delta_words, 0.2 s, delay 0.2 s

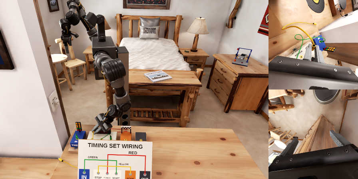R -554 415 1394, -12 96 27, 8 28 -96, 110. L -242 775 775, -67 74 -7, -61 -48 63, 12. Base. Camera 1796, 1 51 86, 100 -2 0

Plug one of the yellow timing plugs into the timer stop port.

R left 1 away 2 tipaway 0 L left 2 tipaway 0 close 12 B500500529
